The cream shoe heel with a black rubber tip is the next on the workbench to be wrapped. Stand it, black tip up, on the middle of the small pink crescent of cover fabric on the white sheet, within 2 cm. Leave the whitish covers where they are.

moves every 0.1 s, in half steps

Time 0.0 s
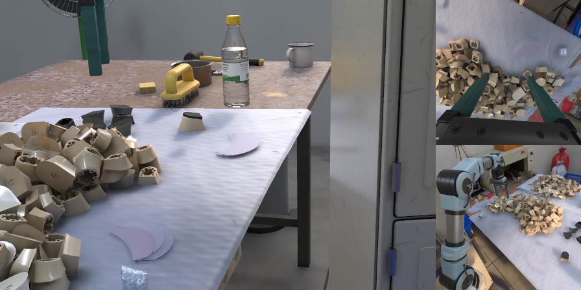C519 R451546476499600500506500400080e538473500

R502498500
R503500508
R504504518
R509508539
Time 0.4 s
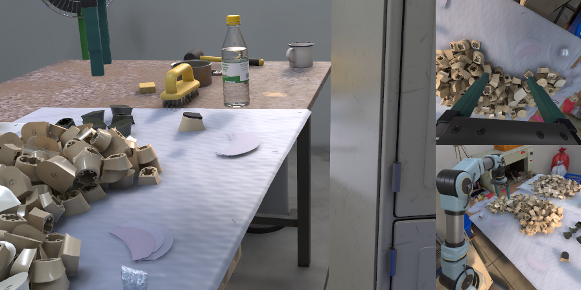C519 R452547479499600500506500400080e539473500

R515514561500498500500
R519518584
R522524598500498500500
R523524604500496500500
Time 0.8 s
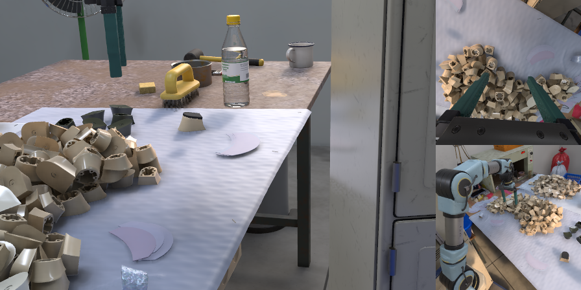C519 R456552497499600500507500400080e543470506

R525526608
R525526608500496500500
R523524606500496500500
R523526608500496500500
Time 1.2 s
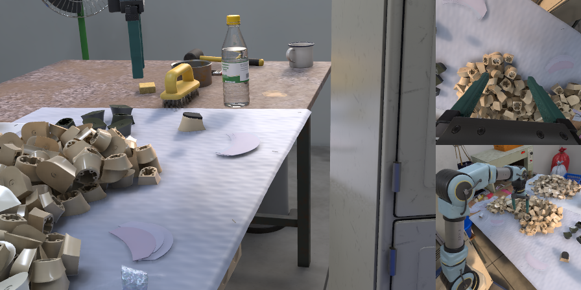C519 R460557520499600500510500401080e547469513

R525526608500496500500
R525528606500496500500
R523528604500496500500
R523530606502496500500
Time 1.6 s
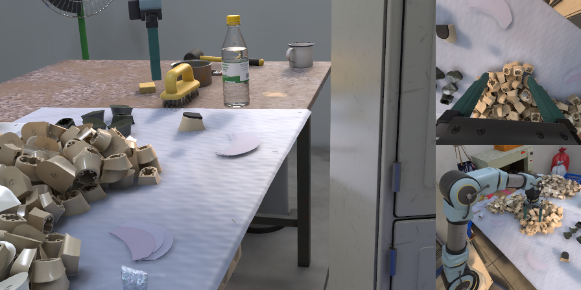C519 R465564544499600499513499401080e547469520

R523530604502496500500
R523532606500496500500
R523534606500496500500
R523536604500496500500
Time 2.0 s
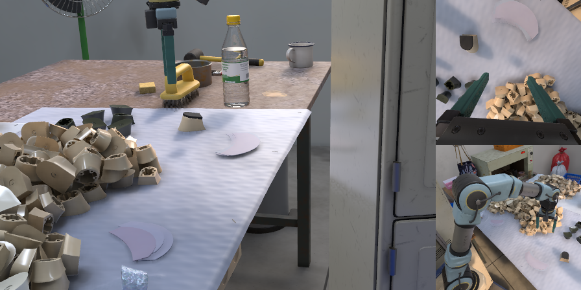C519 R470571567499600499517500401080e545472529

R524538602502496500500
R524540602
R522542600500498500500
R521542590500498500500
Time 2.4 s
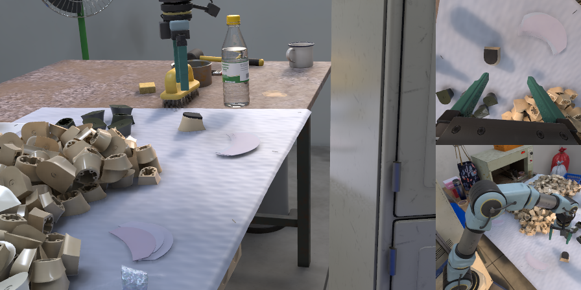C519 R475580589500600499519499402080e541477540

R517540580
R513532559502498500500
R509522539
R504510518
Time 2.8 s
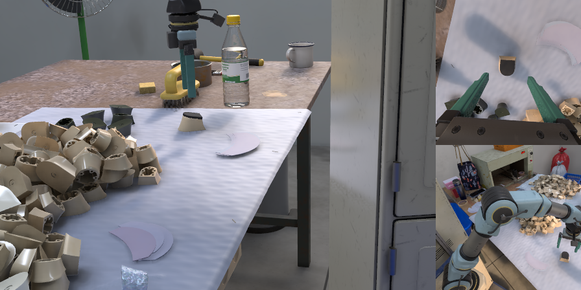C519 R477587600500600500520500402080e539482548

hold
R502498500
R502498500
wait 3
R500496498
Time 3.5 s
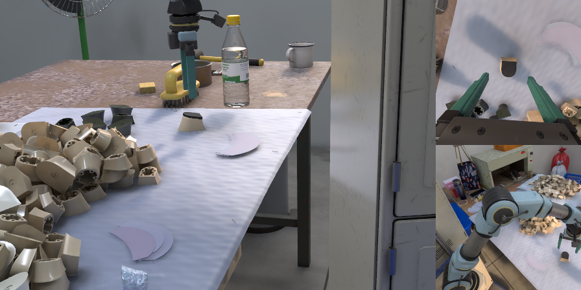C519 R477587600500600500520500402080e539483548

hold
hold
hold
R502510500500500500497
R502524500
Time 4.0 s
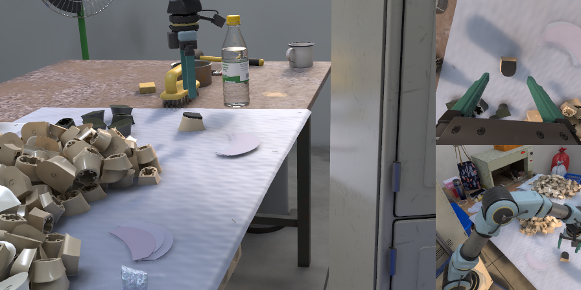C519 R477588600500600500520500402077e538483548

R502546498
R502562498
R504568498
R504558500500500500460
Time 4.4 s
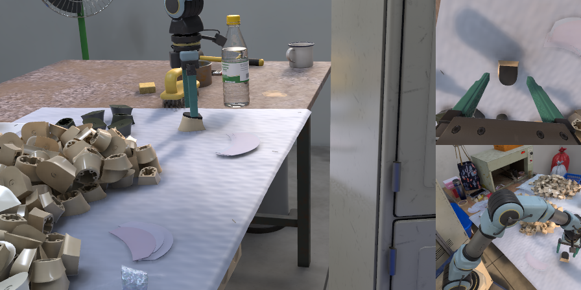C519 R477600600500600500520500402077e535487551

R502542500500500500460
R502526500500500500460
R500512500500500500460
R500502500500500500460
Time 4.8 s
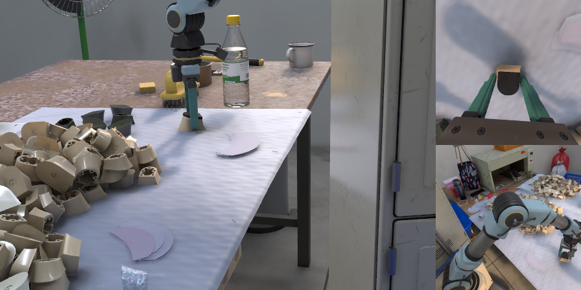C519 R478606600500600500520500402048e533490553

R500500498500500500490
R500500498500500500490
R500500498500500500490
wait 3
R505494492
R510486481
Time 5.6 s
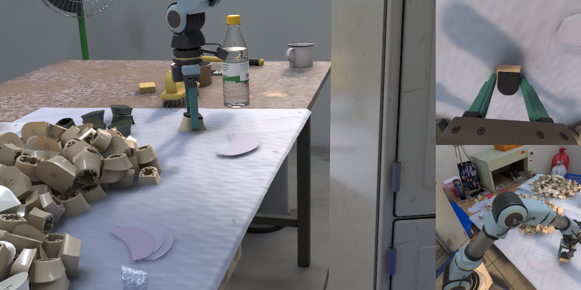C519 R478606599500600500520500402048e533489553

R517472465
R520462448500498500500
R520464423500496500500
R516472403500492500500
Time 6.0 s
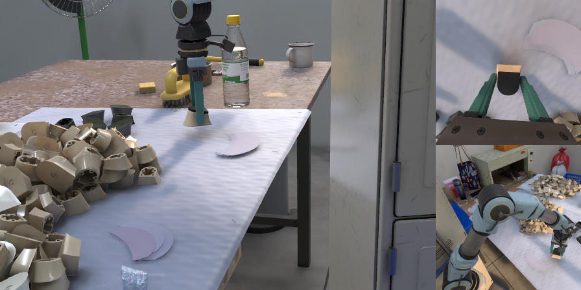C519 R482599586500600500522500402048e539481545

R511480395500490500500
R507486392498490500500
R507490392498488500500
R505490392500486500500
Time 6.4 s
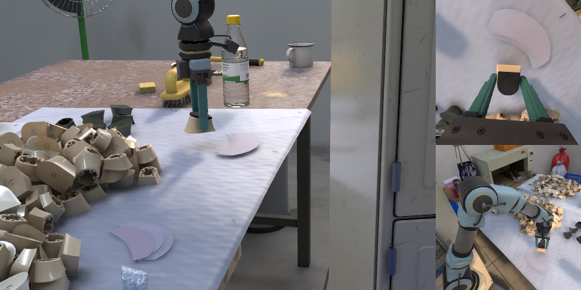C519 R484597563499600500530500405048e544474534

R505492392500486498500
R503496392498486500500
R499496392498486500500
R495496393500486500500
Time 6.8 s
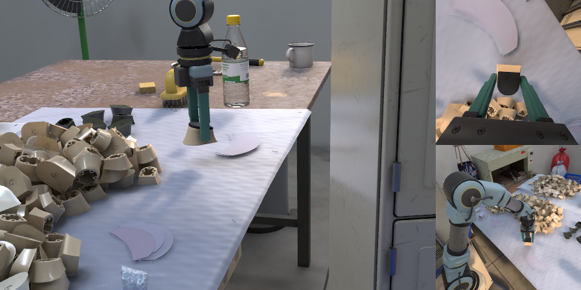C519 R484596539500600500540500408048e547470524

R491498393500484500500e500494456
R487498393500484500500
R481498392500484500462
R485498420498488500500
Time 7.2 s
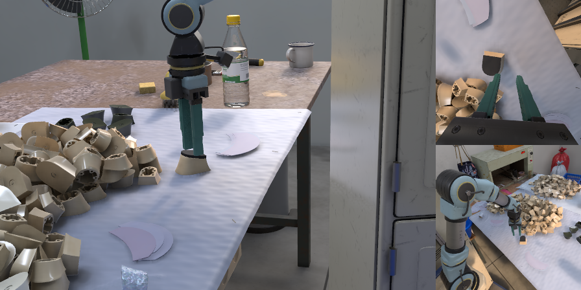C519 R481595517500600501551501414028e546469515

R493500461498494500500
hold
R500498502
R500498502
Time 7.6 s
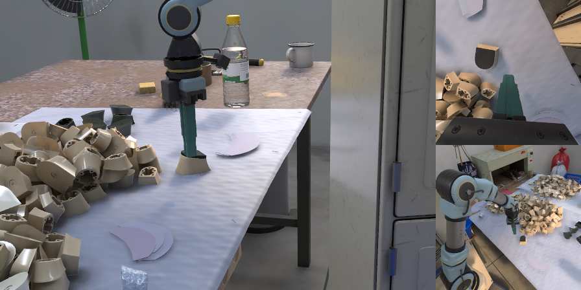C519 R481596514500600500552500414000e546469514

R502498502500500500540
R501496508500502500540
R500492522500504500540
R501486538500510500540
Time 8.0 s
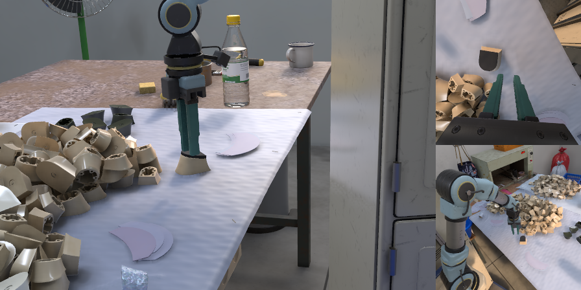C519 R481595517500600500550500413026e546469514

R500482548500514500540
R499482554500514500540
R500484550500512500540
R501488534500508500532
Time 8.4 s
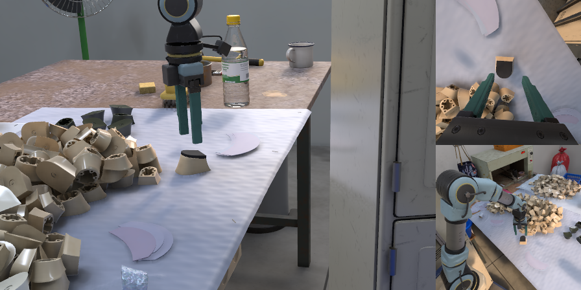C519 R480591528500600500541500409062e548469517

R500492518500504500500
R499496508
hold
hold
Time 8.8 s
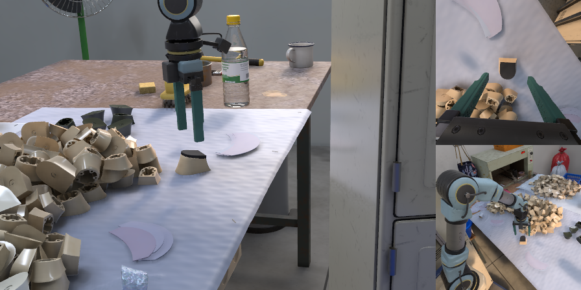C519 R480591530500600500540500408080e548469518

R502508500500500500497
R502520500500498500500
R502538502500494500500
R502552502500492500500
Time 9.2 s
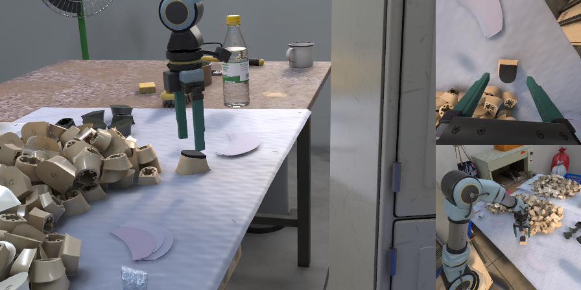C519 R480597530500600500543500409077e545470519

R502552502500494500500
R502546502500496500460
R502534502500498500460
R502522500500500502460
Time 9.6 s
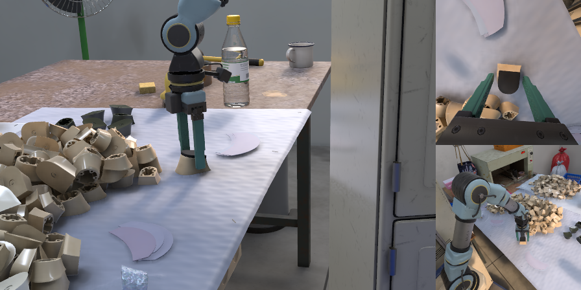C519 R481606530500600500545500411055e539474521

R502510500500500502460
R500502500500500500460
R500500500500500500490
R500500500500500500490
R500500500500500500490
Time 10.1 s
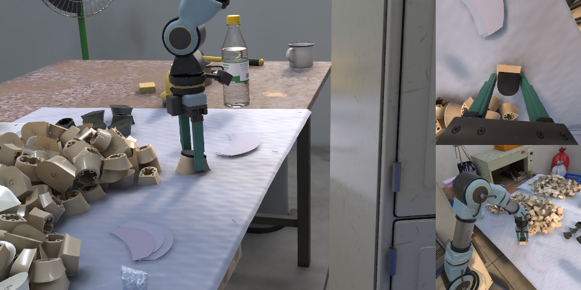C519 R481606530500600500545500411048e538474521

hold
hold
R501492494
R503480486
R503466468
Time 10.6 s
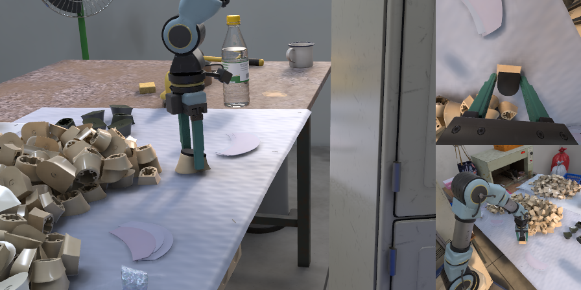C519 R481605529500600500545500411048e540473520

R500460448500496500500
R494462423500492500500
R488470405500490500500
R484480398500490500500
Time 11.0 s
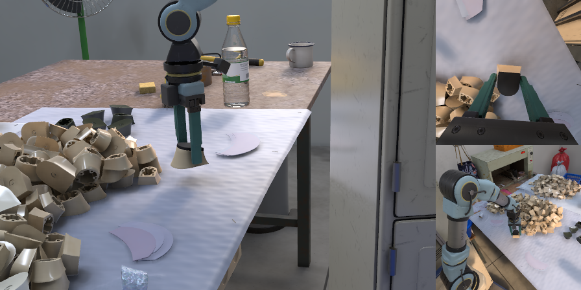C519 R480597513500600500549500413048e544470514

R483488394500488500500
R479492394500486500500
R475496396500484500500
R471498395500484500500
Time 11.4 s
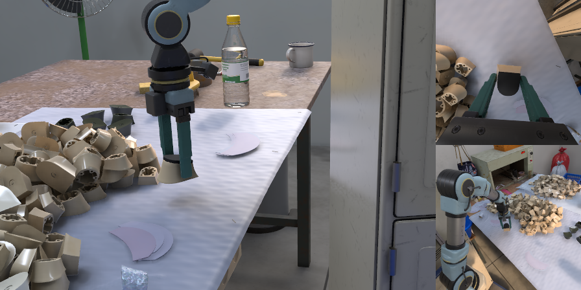C519 R475596491500600500558500418048e541472506

R466500399500486500500
R464502399498488500500
R464504401498488500500e458528470
R467510415500490502500e455532480
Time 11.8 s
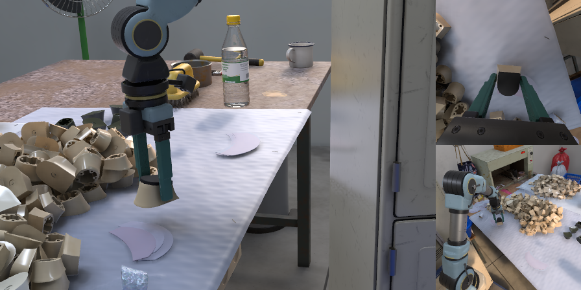C519 R468596469501600500565500424048e532477498

R470514431500494502500e457532488
R478514454e467526491
R486510473
R495504488
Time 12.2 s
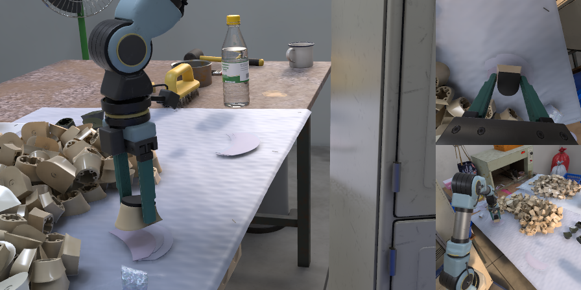C519 R463599457500600500567500426048e525482496

hold
hold
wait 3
R502498502
hold
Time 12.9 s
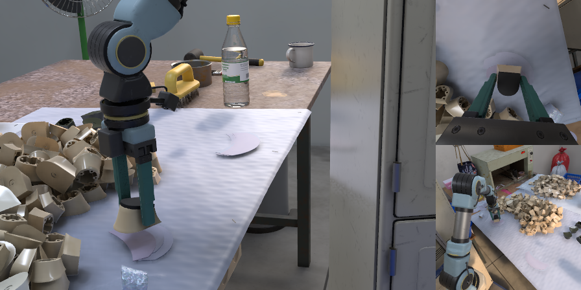C519 R463599457500600500567500426048e525483495

R500498502
hold
hold
R502506498
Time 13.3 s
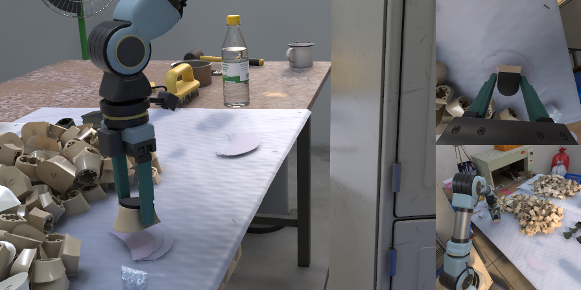C519 R463599457500600500567500426048e525483496

R500514496e488510505
R501520494e483514507
R501522494e484514505
R500518496
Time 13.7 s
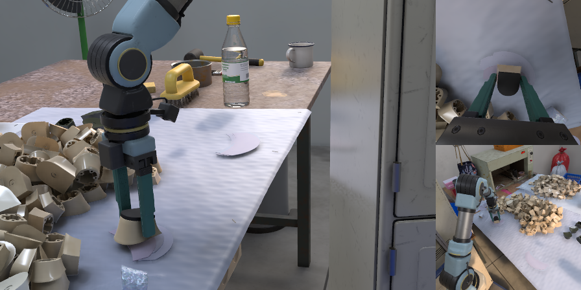C519 R463604456500600500567500426048e522485496

R500512498
hold
R502502500
hold
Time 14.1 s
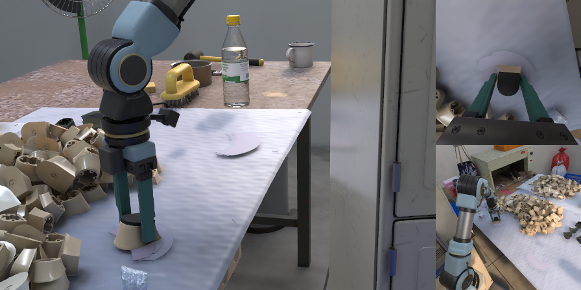C519 R463605456500600500567500426048e521486496

hold
R502498500500500500515
hold
hold
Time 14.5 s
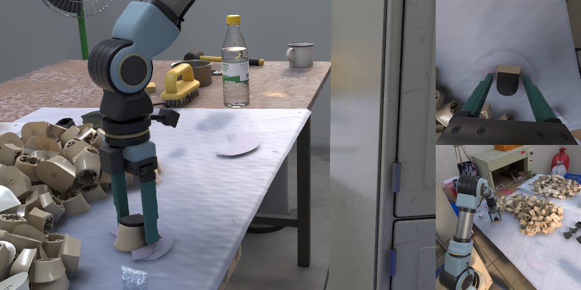C519 R463605456500600500567500426063e521486496

hold
R500498502500500500517
R500492502
R500482500
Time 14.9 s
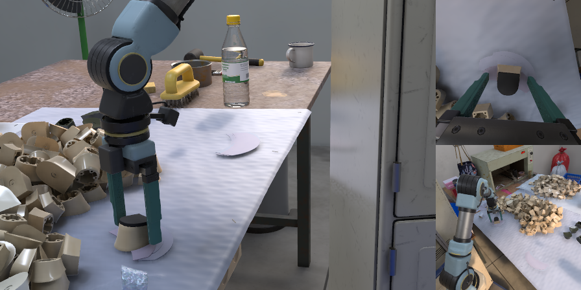C519 R463605456500600500567500426080e521486496

R502464500
R502446500
R500428500
R500416500
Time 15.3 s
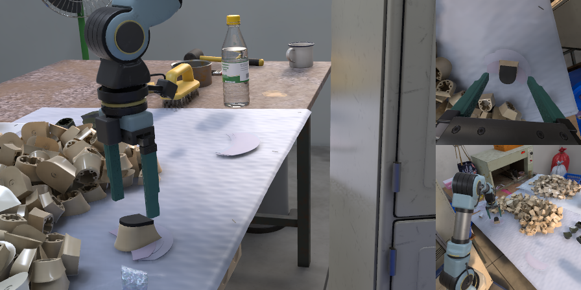C519 R463592456500600500567500426080e526482498

R502418502
R500430500
R500450500
R502468500
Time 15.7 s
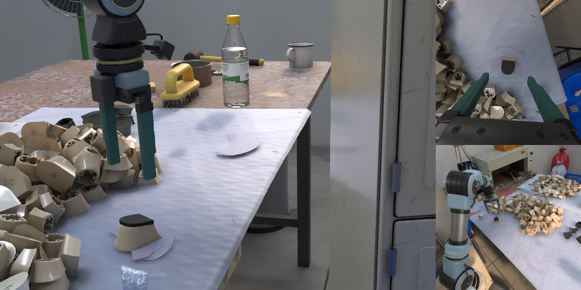C519 R463579456500600500567500426080e532477499

R502484502
hold
hold
hold
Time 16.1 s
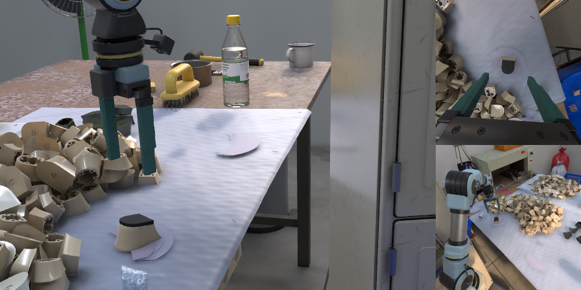C519 R463578456500600500567500426080e533477499

R500498500
hold
hold
hold
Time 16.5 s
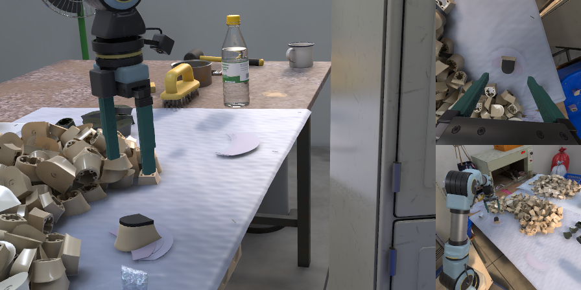C519 R463578456500600500567500426080e533477499

done
